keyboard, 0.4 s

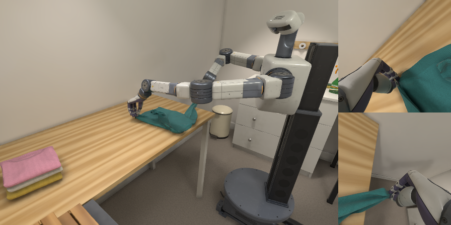R 210 511 1312, 0 100 0, -41 0 91, 0, tips 13 39 125, 22 50 126, 3 49 126, -12 47 121, -27 49 109. L -197 499 1041, -8 99 -12, 83 0 -55, 0, tips 14 -42 124, 21 -54 127, 5 -46 123, -13 -47 122, -28 -49 110. Base. Camera 1315, 0 42 91, 100 -1 0

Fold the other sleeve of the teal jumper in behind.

L> d14 r13 w19 k11 e3 j8
